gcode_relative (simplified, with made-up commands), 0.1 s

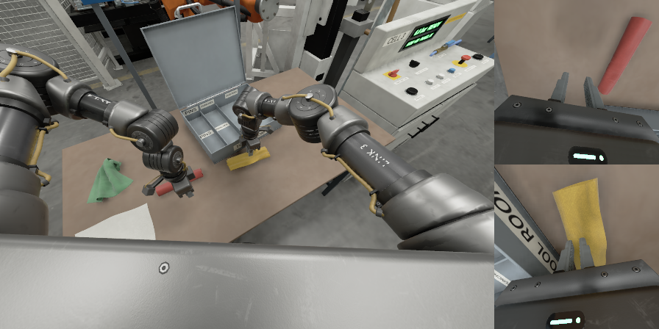R 588 8 851, 0 0 -100, -90 -43 0, 12. L 355 224 926, 0 0 -100, 84 54 0, 30. Base. Head 2 58. Camera 119 3 1492, 53 2 -85, 4 -100 0

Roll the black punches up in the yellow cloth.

T1 G91 G1 X2.0 Y1.0 Z0.3 A0.0 B0.0 C0.0 S15.3
